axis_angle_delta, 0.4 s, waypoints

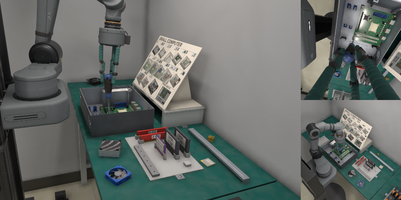R 327 72 208, -9 -6 -99, 54 83 -10, 36. Base. Camera 102 -894 491, 37 86 -35, 93 -37 5

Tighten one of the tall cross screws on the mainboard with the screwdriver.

position: 0.1 -0.3 -0.2; rotation: 0.01 0.03 -1.00 41.8; gripper: 0.0
base: 0.0 0.0 0.0
